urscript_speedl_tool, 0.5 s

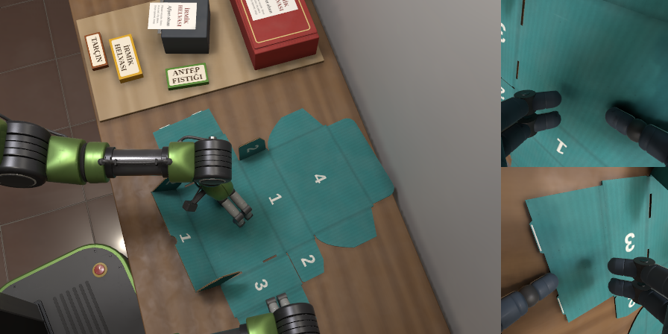R 64 1188 111, -16 89 44, -31 -46 83, 48, tips 0 -34 130, 12 31 131, -12 31 131. L -39 1193 343, 34 88 -34, -61 48 63, 42, tips 0 29 127, 12 -30 131, -12 -30 131. Base. Camera 1208, 0 94 35, 100 0 0

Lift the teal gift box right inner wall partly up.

speedl(in_tool([0.004, 0.064, -0.044, 0.00, 0.00, 0.00]), a=5) # right
rq_move(183) # right
set_thumb([0.000, 0.007, 0.001]) # right
set_index([0.000, 0.000, 0.000]) # right
set_middle([0.000, 0.000, 0.000]) # right
speedl(in_tool([0.000, 0.000, 0.000, 0.00, 0.00, 0.00]), a=5) # left
rq_move(130) # left
set_thumb([0.000, 0.000, 0.000]) # left
set_index([0.000, 0.000, 0.000]) # left
set_middle([0.000, 0.000, 0.000]) # left
set_base([0.000, 0.000, 0.000])
